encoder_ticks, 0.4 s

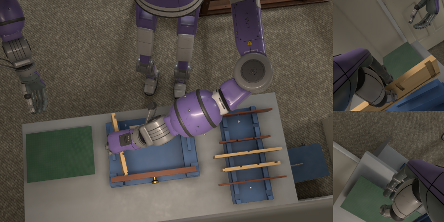R joints 57 84 -79 108 57 -23 -156, 454 -382 131, 92 28 -27, -26 -8 -96, 16, tips 15 31 124, 21 62 125, 4 63 125, -12 63 122. L joints 96 22 -107 79 107 -23 -26, 522 -67 160, 8 -18 -98, -35 92 -19, 6, tips 16 -35 125, 23 -56 126, 5 -56 125, -12 -55 122. Torso joints 516. Base. Camera 622 112 1193, -22 -4 -98, -16 99 0
2700,3007,1147,3272,2693,1786,276,16,15,31,124,21,62,125,4,63,125,-12,63,122,3139,2299,826,2951,3261,1791,1757,6,16,-35,125,23,-56,126,5,-56,125,-12,-55,122,516,0,0,2048

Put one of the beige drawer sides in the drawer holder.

2699,3006,1147,3271,2693,1787,276,17,15,31,124,21,63,125,4,63,125,-12,63,122,3105,2240,891,2849,3335,1684,1614,0,19,-70,109,19,-33,116,5,-48,121,-12,-49,119,516,0,0,2048
